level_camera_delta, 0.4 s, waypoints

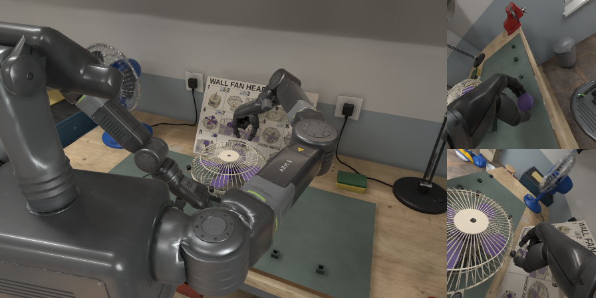R 64 547 904, -4 100 1, -91 -4 40, 13, tips 15 27 124, 15 66 126, 7 44 75, -9 40 66, -21 39 60. L -81 643 614, 0 100 1, -97 0 24, 38, tips 15 -19 124, 24 -72 125, 6 -72 125, -9 -40 58, -21 -39 53. Base. Camera 714, 0 55 83, 100 1 0

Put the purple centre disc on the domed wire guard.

R499500500t500500500i500499500m500500500r500499499l500500500 L517418531500500500485t501489498i499505499m500505498r499499499l500499498 B500500500
